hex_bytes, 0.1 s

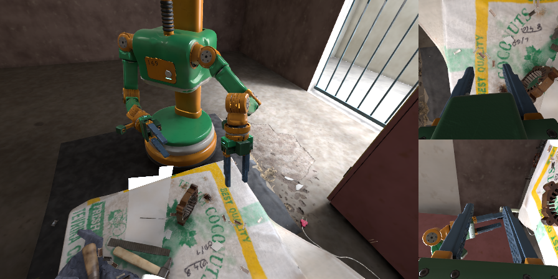R -118 406 427, 61 -1 -79, 1 100 0, 46. L 105 456 350, 9 93 -35, -93 -5 -36, 46. Camera 661, 3 65 76, 100 -5 0

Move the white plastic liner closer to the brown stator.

7EF7FD8848008008006CC8A67228218707C06DD6CE
